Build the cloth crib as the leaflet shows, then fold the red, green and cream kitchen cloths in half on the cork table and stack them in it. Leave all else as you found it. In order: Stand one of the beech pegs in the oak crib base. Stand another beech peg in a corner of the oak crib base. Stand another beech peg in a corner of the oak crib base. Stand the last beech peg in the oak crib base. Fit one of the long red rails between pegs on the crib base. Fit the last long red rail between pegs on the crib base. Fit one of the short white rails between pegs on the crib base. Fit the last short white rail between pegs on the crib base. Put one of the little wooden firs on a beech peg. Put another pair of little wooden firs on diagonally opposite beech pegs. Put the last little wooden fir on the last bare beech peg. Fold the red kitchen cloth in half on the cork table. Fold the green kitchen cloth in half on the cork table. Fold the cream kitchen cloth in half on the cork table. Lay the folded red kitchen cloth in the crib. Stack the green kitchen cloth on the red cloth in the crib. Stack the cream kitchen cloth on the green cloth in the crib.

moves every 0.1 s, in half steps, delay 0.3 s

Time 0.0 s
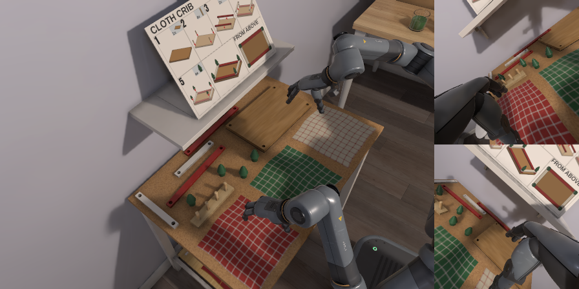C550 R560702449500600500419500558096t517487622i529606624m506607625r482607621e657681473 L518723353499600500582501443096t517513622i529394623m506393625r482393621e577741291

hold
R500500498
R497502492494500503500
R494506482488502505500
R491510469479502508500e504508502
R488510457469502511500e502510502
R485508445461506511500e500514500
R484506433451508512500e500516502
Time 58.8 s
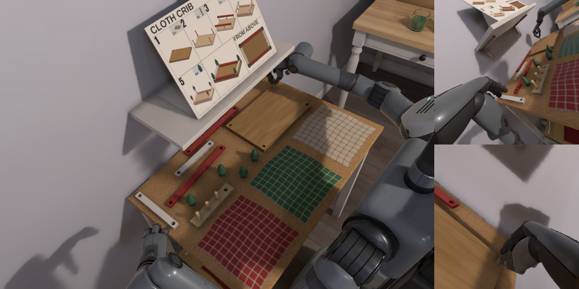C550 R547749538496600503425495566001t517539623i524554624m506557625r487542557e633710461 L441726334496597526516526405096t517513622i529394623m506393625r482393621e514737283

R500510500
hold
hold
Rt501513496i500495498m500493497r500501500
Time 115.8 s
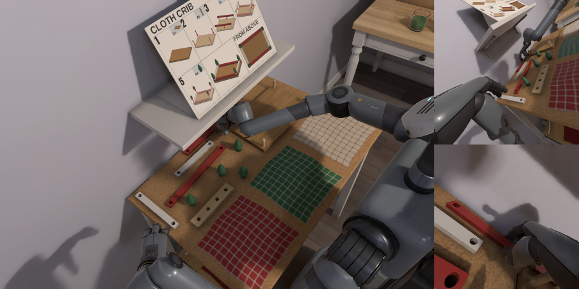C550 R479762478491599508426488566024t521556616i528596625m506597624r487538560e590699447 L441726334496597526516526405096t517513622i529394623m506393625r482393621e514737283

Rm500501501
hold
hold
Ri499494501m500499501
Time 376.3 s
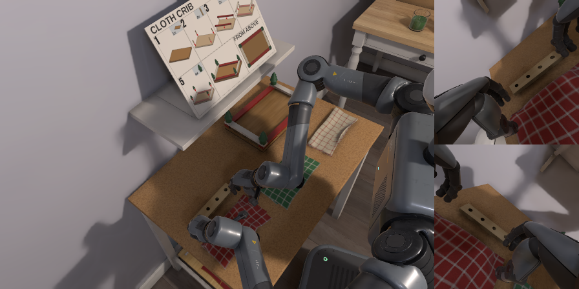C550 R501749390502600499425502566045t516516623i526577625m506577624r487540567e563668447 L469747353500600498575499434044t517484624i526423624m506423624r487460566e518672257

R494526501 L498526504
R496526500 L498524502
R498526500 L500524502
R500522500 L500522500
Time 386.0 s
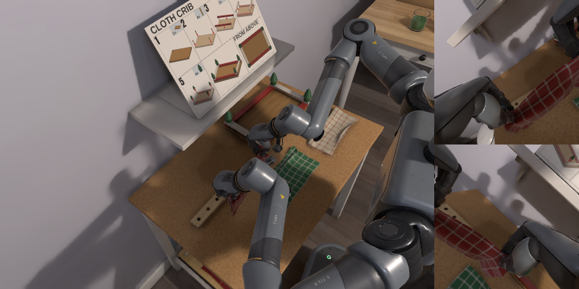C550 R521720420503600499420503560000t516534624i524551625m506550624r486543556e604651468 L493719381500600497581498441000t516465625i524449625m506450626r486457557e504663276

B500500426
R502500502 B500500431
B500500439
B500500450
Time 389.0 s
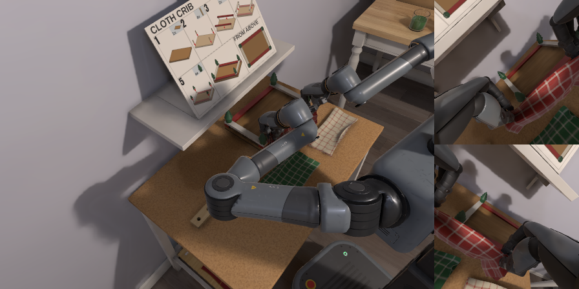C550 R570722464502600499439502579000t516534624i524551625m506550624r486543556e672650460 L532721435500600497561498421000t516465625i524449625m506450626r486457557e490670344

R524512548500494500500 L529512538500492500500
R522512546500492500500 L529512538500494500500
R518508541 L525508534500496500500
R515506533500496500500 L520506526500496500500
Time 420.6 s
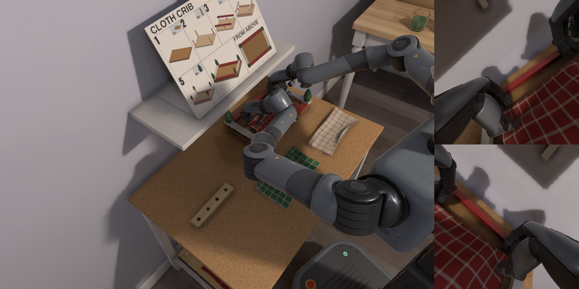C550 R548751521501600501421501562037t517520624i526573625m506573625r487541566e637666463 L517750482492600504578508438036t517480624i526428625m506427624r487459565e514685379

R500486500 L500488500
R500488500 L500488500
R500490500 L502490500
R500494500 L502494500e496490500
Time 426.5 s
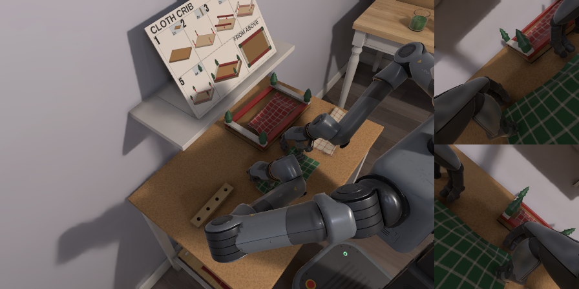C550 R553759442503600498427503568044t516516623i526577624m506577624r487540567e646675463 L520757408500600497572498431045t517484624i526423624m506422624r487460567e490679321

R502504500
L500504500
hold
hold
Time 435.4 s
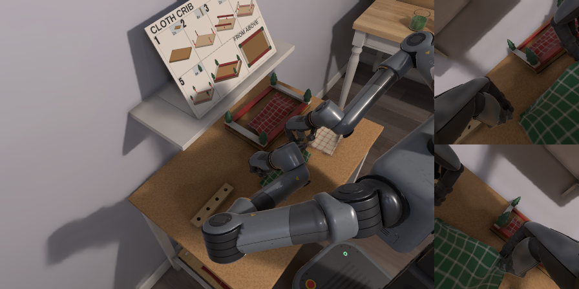C550 R553743442503600498427503568000t517532624i524548624m506548625r486543556e648665464 L520742408500600497572498431000t515460623i524452624m506450624r487459562e489671318

Lt503492497i500501499m500502499
Lt503494498i500500499m500501499r500500501
Lt503493498
Lt503490497i500502499m500503499
Lt503489497r500499500
Lt503490497r500499499
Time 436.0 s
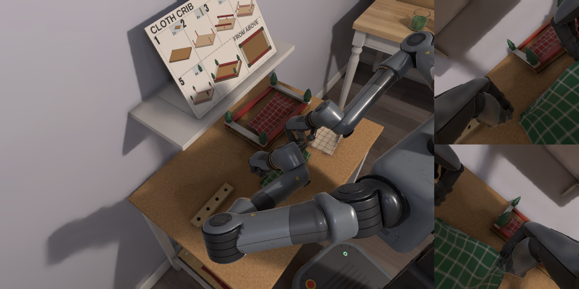C550 R553743442503600498427503568000t517532624i524548624m506548625r486543556e648665464 L520742408500600497572498431000t515460623i524452624m506450623r487459559e489671318

Lt502493498i500501499m500502499r500500499
Lt502494498i500500499m500501499r500501501
Lr500501502
Lt503493498
Lt503491497i500501499m500503499
Li500501499r500500499
Li500501499
Li500501499m500502499
Li500501499
Li500501499
Li500501499
Li500501499
Li500501499
Li500501499
Li500501499
Li500501499
Li500501499
Li500501499
Li500501499
Li500501499
Li500501499
Li500501499
Li500501499
Li500501499
Li500501499
Li500501499
Li500501499
Li500501499
Li500501499
Li500501499
Li500501499
Li500501499
Li500501499
Li500501499
Li500501499
Li500501499
Li500501499
Li500501499
Li500501499
Li500501499
Li500501499
Li500501499
Li500501499
Li500501499
Li500501499
Li500501499
Li500501499
Li500501499
Li500501499
Li500501499
Li500501499
Li500501499
Li500501499
Li500501499
Li500501499
Li500501499
Li500501499
Li500501499
Li500501499
Li500501499
Li500501499
Li500501499
Li500501499
Li500501499
Li500501499
Li500501499
Li500501499
L502502500t503492498i500500499
L504506502t502500499i501494501m500495500r500500501
L504510504498498498500t502512501i502483502m500487501r500501505
L506516505498498496500t502519500i502478501m500476502r500500506e499506514
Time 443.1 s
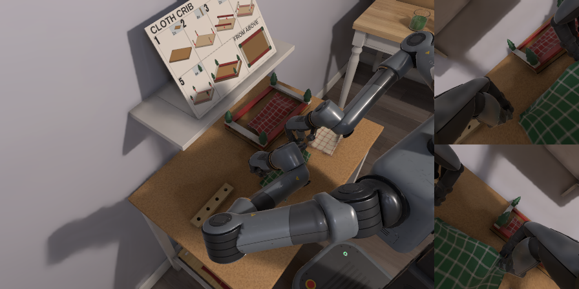C550 R553743442503600498427503568000t517532624i524548624m506548625r486543556e648665464 L520742408500600497572498431000t515460623i524452624m506451624r487459560e489671318

L511522507498496496500t501518500i502480499m500481500r500500505e500512522
L511528509498496496500m500489500
L511530507496496496500
R500498500 L508530505m500499500
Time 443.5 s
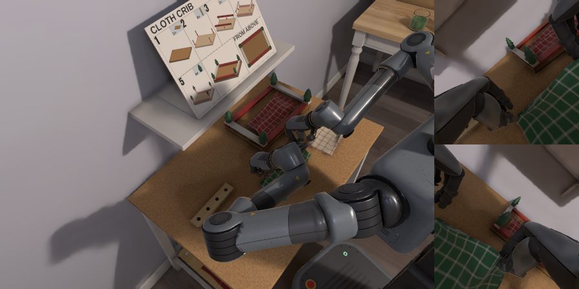C550 R553743442503600498427503568000t517532624i524548624m506548625r486543556e648665464 L521745409502600496573496432023t517473624i525435626m506433625r487459565e489673321

L506530503
L502528502
L502522502
L500516500
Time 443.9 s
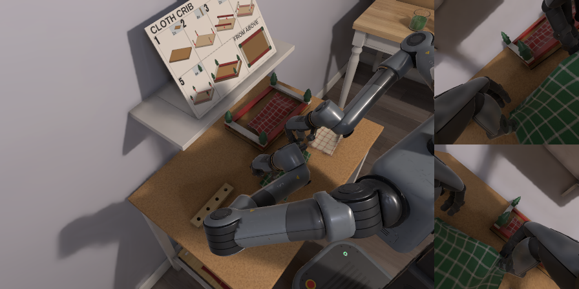C550 R553743442503600498427503568000t517532624i524548624m506548625r486543556e648665464 L523751411504600494575493434037t517480623i526427625m506427625r487459566e489678325

L500510500
L500506500
L500504500
hold
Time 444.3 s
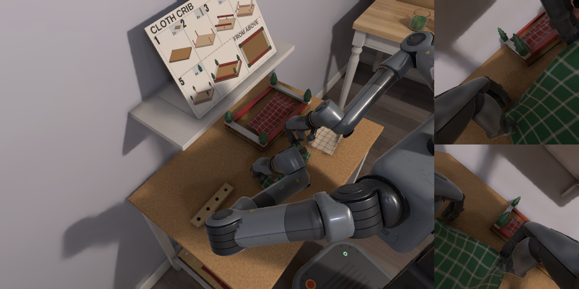C550 R553743442503600498427503568000t517532624i524548624m506548625r486543556e648665464 L524755411504600494575493434037t517480623i526427625m506426625r487459566e490680325

hold
hold
L500502500
L500504500
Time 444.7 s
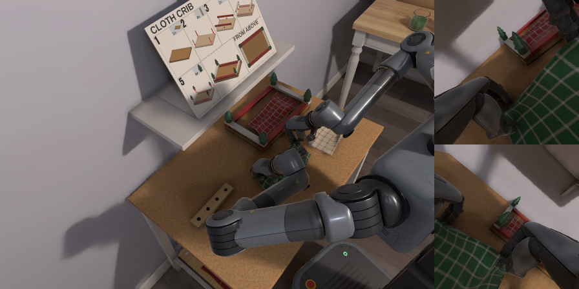C550 R553743442503600498427503568000t517532624i524548624m506548625r486543556e648665464 L523756411504600494575493434037t517480623i526427625m506426625r487459566e490681325

L502508500
L502508500
L500508500
L500506502
L500504500
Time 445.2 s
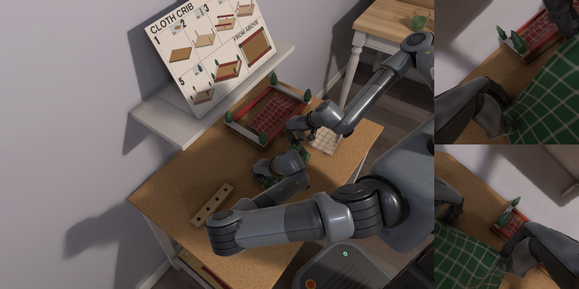C550 R553743442503600498427503568000t517532624i524548624m506548625r486543556e648665464 L524758411504600494575493434037t517480623i526427625m506426625r487459566e490682326

L500504500i500499500
L500506500
Li500498500
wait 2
Li500497501
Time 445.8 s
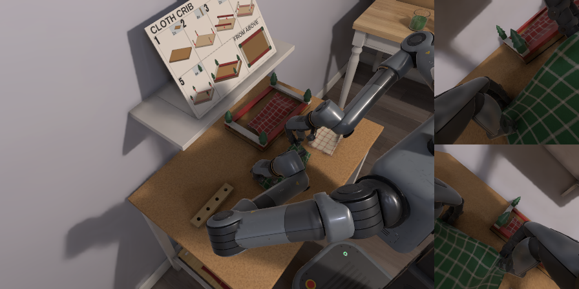C550 R553743442503600498427503568000t517532624i524548624m506548625r486543556e648665464 L523758411503600495575494434037t517480623i526428624m506426625r487459566e490682326

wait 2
Lt500495500i500503500m500505500
Li500504500
Lm500505500
Lt500497500i500504500m500505500
L504506498498500498500t500497500i500505500m500505500
Lt500497500m500505500
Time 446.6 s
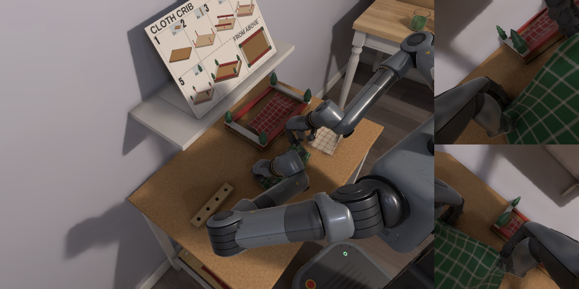C550 R553743442503600498427503568000t517532624i524548624m506548625r486543556e648665464 L523758411503600495575494434030t517476623i526429625m506431625r487459566e490682326

Lt500497500i499506500m500505500
Lt500497500i499506500m500505500
L504506496t500497500i499507499m500505500
Lt500496500i499508499m500505500
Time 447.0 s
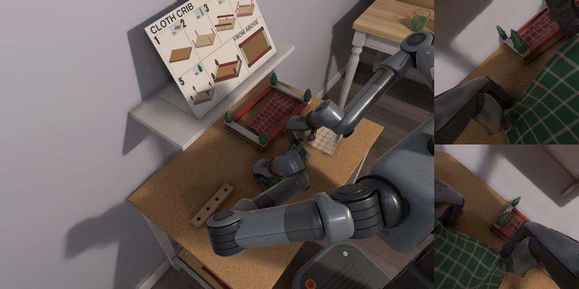C550 R553743442503600498427503568000t517532624i524548624m506548625r486543556e648665464 L523758412503600495575494434022t517473623i525431625m506437625r487459566e490682326

Li499508499m500505500
Lt500496500m500506500
Lt500496500i499506500m500506500
Lt500496500i499505500m500506500
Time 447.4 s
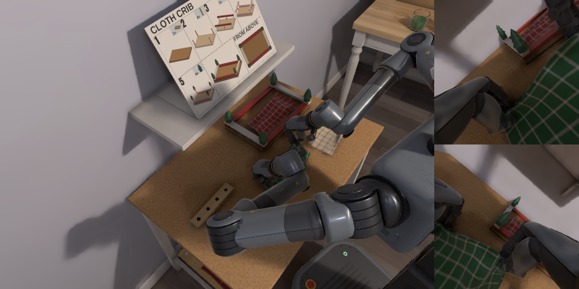C550 R553743442503600498427503568000t517532624i524548624m506548625r486543556e648665464 L523758411504600495575494434012t517469623i525438625m506443625r487459566e490682326

Lt500496500i499506499m500506499
Lt500495500i499508499
Lt500494500
Lt500498500i499506500
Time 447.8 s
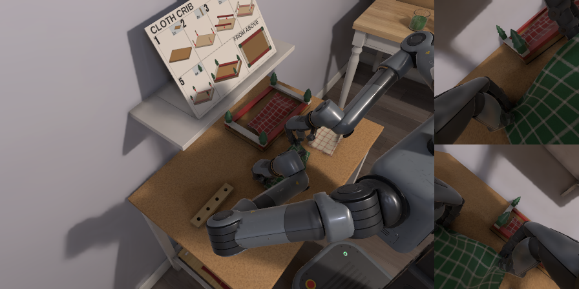C550 R553743442503600498427503568000t517532624i524548624m506548625r486543556e648665464 L523758411504600495575494434004t517466624i525442625m506449626r487459566e490682326

Li499508499
Lt500492498i500505498m500505498
Lt501487496i500506497m500506497r500500498
Lt501484495i500506497m500508496r500500497
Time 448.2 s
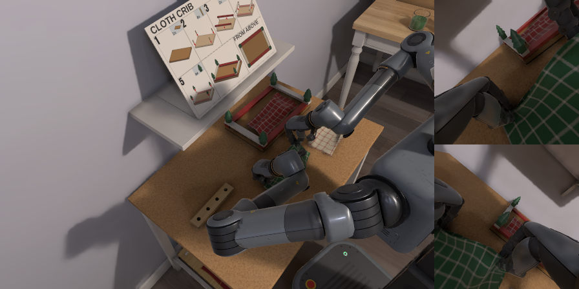C550 R553743442503600498427503568000t517532624i524548624m506548625r486543556e648665464 L523758411504600494575493434002t517466625i524446626m506449626r487459566e490682326

hold
Lt501485496r500500497
Lr500500497
hold
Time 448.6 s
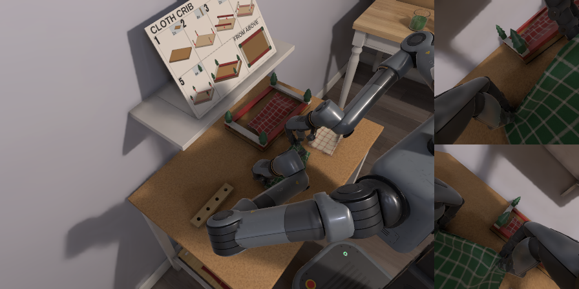C550 R553743442503600498427503568000t517532624i524548624m506548625r486543556e648665464 L524758411504600494575493434000t517465624i524449625m506451625r487459564e490682326

Lt501485496r500500497
hold
Lr500499497
hold
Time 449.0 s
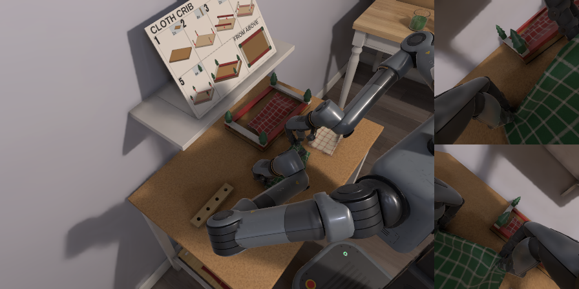C550 R553743442503600498427503568000t517532624i524548624m506548625r486543556e648665464 L524758411504600494575493434000t517465625i524450625m506451625r487459561e490682326

Lr500499498
Lr500499499
Lr500499499
hold
hold
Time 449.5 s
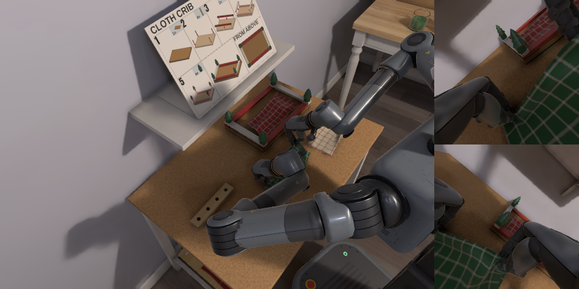C550 R553743442503600498427503568000t517532624i524548624m506548625r486543556e648665464 L524758411504600494575493434000t516465625i524450625m506451625r486457557e490682326

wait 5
L500502496t502482494i499507497m500508496
L500498496t502481494
L497492494
L497486494e498486496
L496480494e497482494
L496478494502500502500e497482492
L496478494
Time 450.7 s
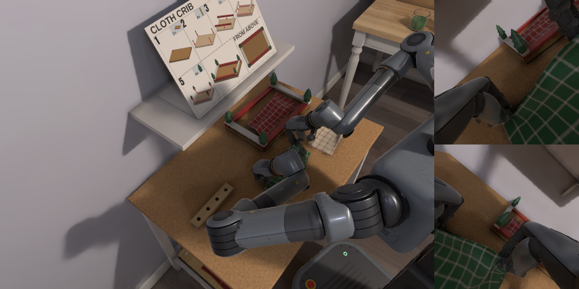C550 R553743442503600498427503568000t517532624i524548624m506548625r486543556e648665464 L523757410504600494575493434000t516460624i523453624m506454624r486457557e490680325

L496480494
L496478494500500502500
L496478494502502502500t501498500i500496501m500495501r500501503
L498478496502502502500r500502506
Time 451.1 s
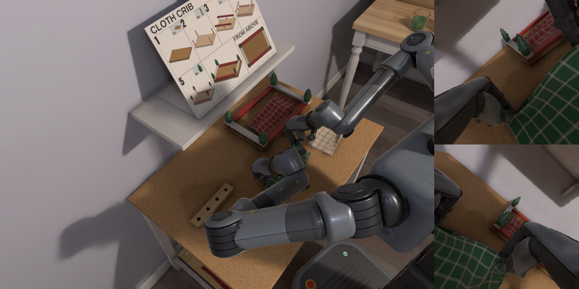C550 R553743442503600498427503568000t517532624i524548624m506548625r486543556e648665464 L522753409503600495575494434000t516460624i523453624m506454624r486457557e489678323

L498478496r500502507
L498478498500500502500m500498500r500501506
L500478498502500502500
L500480498502502502500r500500502
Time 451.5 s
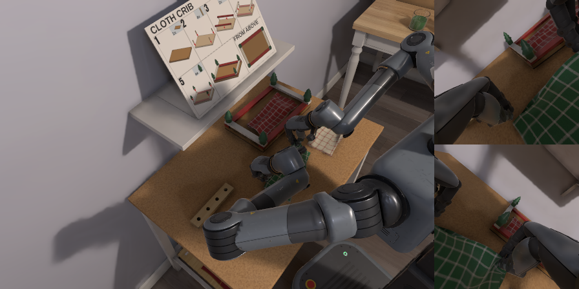C550 R553743442503600498427503568000t517532624i524548624m506548625r486543556e648665464 L521749408502600496574496433000t516461624i524451624m506451624r487458560e489675321

L498486498
L500490498t502497499i500498500r500500501
L500492498500500502500
L500494500t502496499
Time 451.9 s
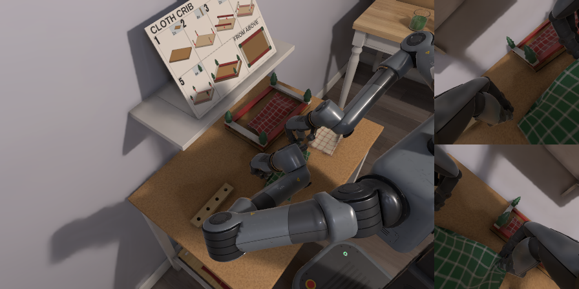C550 R553743442503600498427503568000t517532624i524548624m506548625r486543556e648665464 L521744408501600497574498433000t515461624i524451624m506449624r487460565e489672319

Lt502494498i500499499m500501499
L500498500m500502499r500500499
Lt502494498
Lt502492498i500501499m500502499r500500498
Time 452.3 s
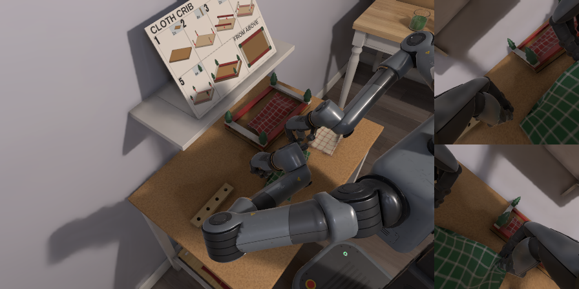C550 R553743442503600498427503568000t517532624i524548624m506548625r486543556e648665464 L521742408500600497574498432000t515461624i524451624m506449624r487460566e489672319

Lm500502499r500500497
hold
Lt502494499i500499500m500501500
Lt502495499
Lt502496499i500498500m500501500r500500501
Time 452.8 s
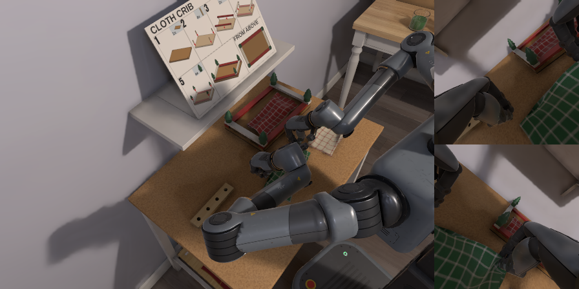C550 R553743442503600498427503568000t517532624i524548624m506548625r486543556e648665464 L521742408500600497574498432000t515460624i524452624m506450624r487459563e489671319

Lt502498499i500497500m500499500r500500502
Lr500500503
Lt502496499i500498500m500500499
Lt502492498i500500499m500503499r500500501
Lt502491497i500501499m500503499r500500498
Lt502492498i500500499r500500497
Lt502494499i500499500m500501500r500500498
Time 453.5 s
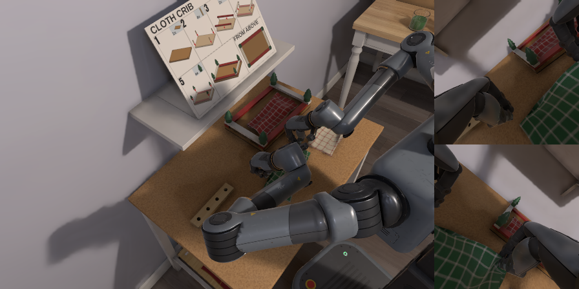C550 R553743442503600498427503568000t517532624i524548624m506548625r486543556e648665464 L521742408500600497574498432000t515460624i524452624m506450624r487460566e489671319

Lt502494498
Lt502497499i500498500m500499500r500500501
Lt502498499i500497500r500500502
Lt502494498i500499499m500501499
Lt502491498i500500499m500503499r500500501
Lt503490497i500501499m500504499r500500498
Lt503492498i500500499m500502499r500500497
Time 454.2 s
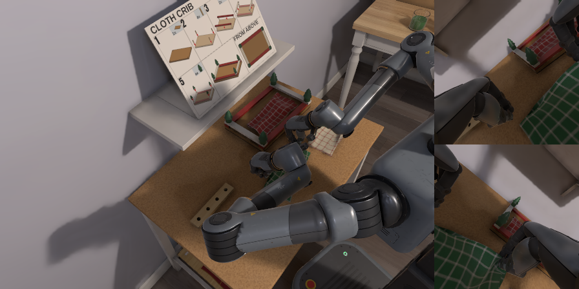C550 R553743442503600498427503568000t517532624i524548624m506548625r486543556e648665464 L521742408500600497574498432000t515461624i524452624m506449624r487460565e489671319

Lt502496499i500499500m500500499r500500498
Lr500500501
Lt502494499m500501500
Lt502493498i500500499m500502500r500500501
Lt502494499i500499500
Lt502498499i500497500m500499500r500500501
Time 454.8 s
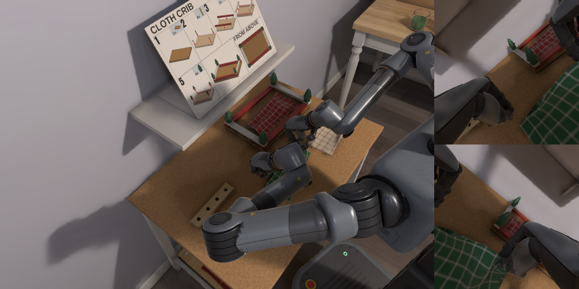C550 R553743442503600498427503568000t517532624i524548624m506548625r486543556e648665464 L521742408500600497574498432000t515461624i524452624m506449624r487460563e489671319

Lm500499500
Lt502498499r500500502
Lt502493498i500500499m500503499r500500501
Lt502491497i500501499r500500499
Lr500500497
Lt502492498i500500499
Lt503492498m500502499
Lr500499499
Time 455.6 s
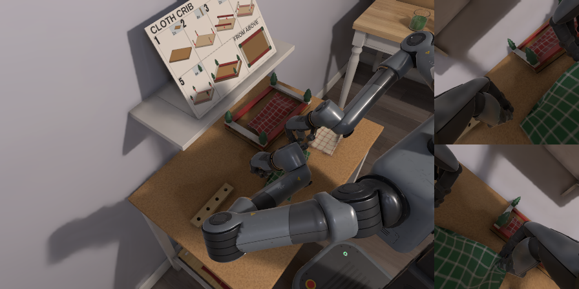C550 R553743442503600498427503568000t517532624i524548624m506548625r486543556e648665464 L521742408500600497574498432000t515460624i524452624m506450624r487460565e489671319

Lt502494498i500499499m500501499
Lr500500501
hold
Lt503491498i500501499m500502499
Lt503490497i500501499m500503499r500500498
Lt503491498
Lt502494499i500499500m500501500r500500499
Lt502495499r500500501
Lt502498499i500497500m500499500r500500502
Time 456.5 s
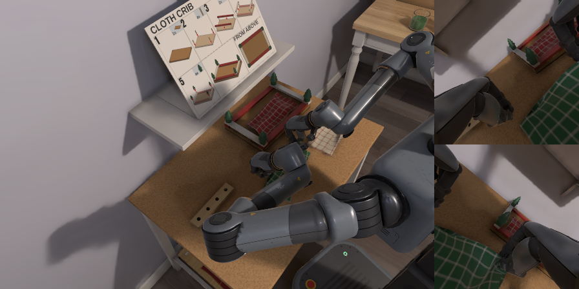C550 R553743442503600498427503568000t517532624i524548624m506548625r486543556e648665464 L521742408500600497574498432000t515460624i524452624m506450624r487459563e489671319

Lr500500503
Lt502497499i500498500r500500503
Lt502491498i500500499m500503499r500500501
Lt503490497i500501499m500504498r500500498
Lt502493498i500500499m500502499
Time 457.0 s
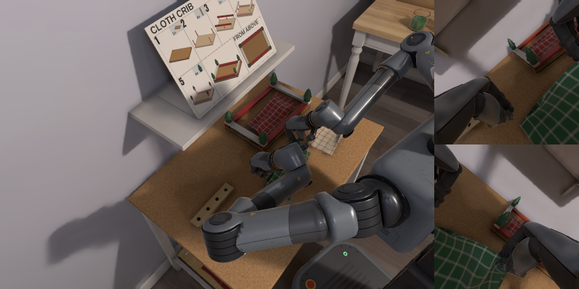C550 R553743442503600498427503568000t517532624i524548624m506548625r486543556e648665464 L521742408500600497574498432000t515461624i524451624m506449624r487459565e489671319

Lt502496499i500499500m500501500r500500499
Lt502494499m500501500
Lt502494499r500500501
Lt502497499i500498500m500500499
Lt502498499i500497500m500499500r500500502
Lr500500502
Lt502493498i500500499m500502499
Lt502491498i500501499m500503499r500500499
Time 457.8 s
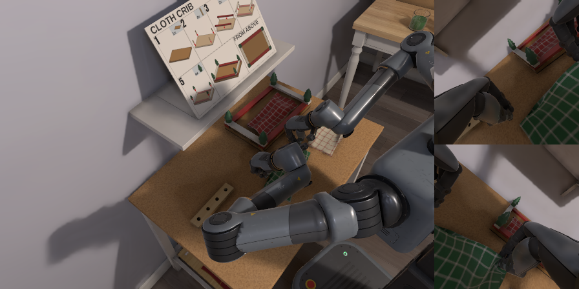C550 R553743442503600498427503568000t517532624i524548624m506548625r486543556e648665464 L521742408500600497574498432000t515461624i524451624m506449624r487459564e489671319

Lr500500498
Lt502494498i500499499m500501499r500500498
Lt502498499i500498500m500499500r500500499
Lm500499500r500500501
Lt503492498i500500499m500502499
Lt503489497i500501499m500504498r500500499
Lt502490497i500501499r500500497
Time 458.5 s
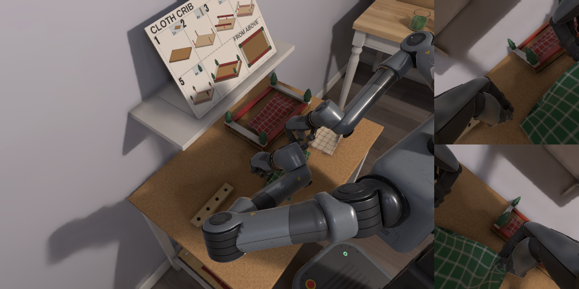C550 R553743442503600498427503568000t517532624i524548624m506548625r486543556e648665464 L521742408500600497574498432000t515461624i524452624m506449624r487459564e489671319

Lt502493498i500500499m500502499
Lr500500499
Lr500500501
hold
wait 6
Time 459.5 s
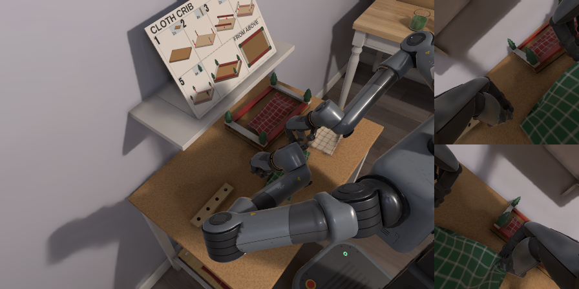C550 R553743442503600498427503568000t517532624i524548624m506548625r486543556e648665464 L521742408500600497574498432000t515460624i524452624m506450624r487459563e489671319

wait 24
R500504500 L502504500500498500500t502494499i500499500m500501500
R498508502500500502500 L504510502t502501500i501492501m500494501r500500501
R498512502498500502500 L506516501500496500500t502514500i502482502m500487501r500500503
R498514502496500502500 L510520501500494500500t502519500i502475501m500475502r500500504
R498516504496500504500 L510524501500492500500t501519500i502481500m500482500
R498518504496500504500 L510528503500494500500i501487498m500488499
R498520504494500504500 L508530503500494500500i501495499
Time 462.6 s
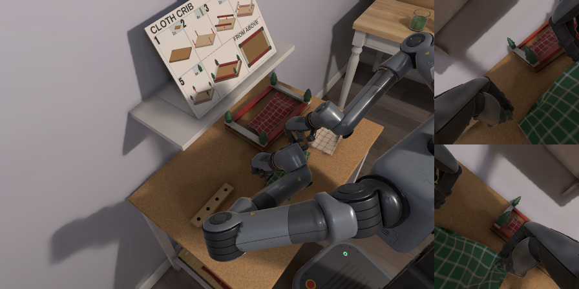C550 R553745443502600498427503568000t517532624i524548624m506548625r486543556e649667464 L522744408500600497575498434009t517467624i524441627m506441625r487459565e489675321

R496518504 L510528503e501516516
R496516504496500504500 L506524503
R498514502e502504500 L504518502
R500508502498500502500 L504514500
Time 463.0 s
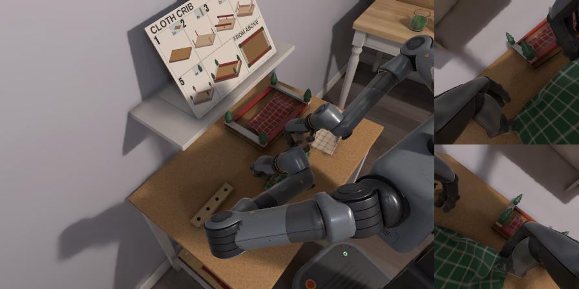C550 R552748443499600495426503568000t517532624i524548624m506548625r486543556e650669464 L524750408500600497578498437040t517481624i526425625m506425624r487459567e490679323

R498504500 L502510500
R500504500 L502506500
R500504500 L502504500
L500502500
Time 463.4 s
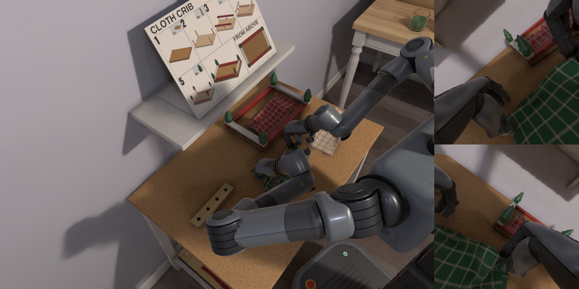C550 R552751444497600493426503568000t517532624i524548624m506548625r486543556e650670464 L525754409500600497578498438041t517482624i526425625m506424624r487459567e490681325

hold
hold
hold
L500502502
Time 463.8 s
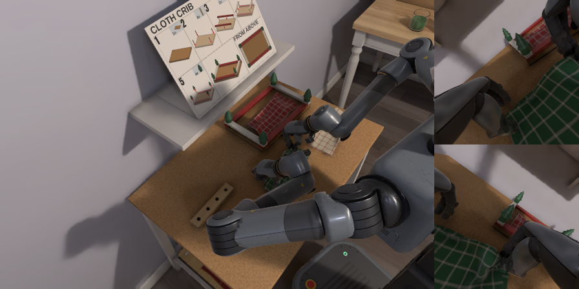C550 R552752444497600493426503568000t517532624i524548624m506548625r486543556e650671464 L525755409500600497578498438041t517482624i526425625m506424624r487459567e490682326

L500506502
L500512502
L500514500
L500512500
L500510502
L498508502
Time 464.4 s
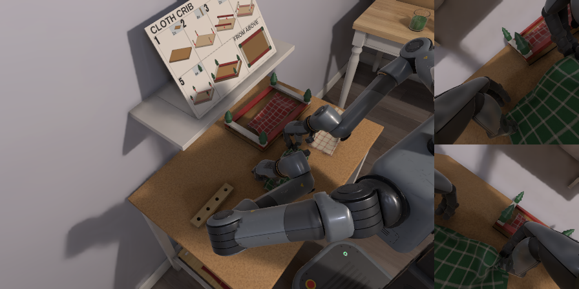C550 R552752444497600493426503568000t517532624i524548624m506548625r486543556e650671464 L525756409500600497578498438041t517482624i526425625m506424624r487459567e490682326

L498506500
hold
Lt500500499
hold
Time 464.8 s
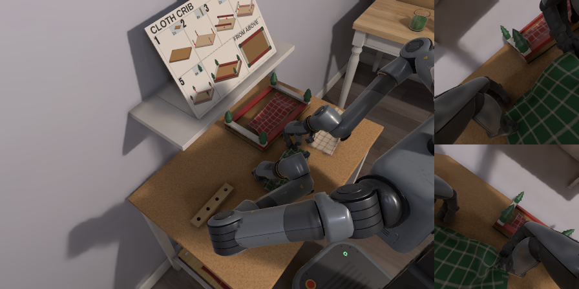C550 R552752444497600493426503568000t517532624i524548624m506548625r486543556e650671464 L525759410500600497578498438041t517482624i526425625m506424624r487459567e491684326

hold
L500504500i500499500
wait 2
L500504498t500496500i500505500m500505500
hold
Lt500496500m500505500
Lt500496500i499506500m500505500
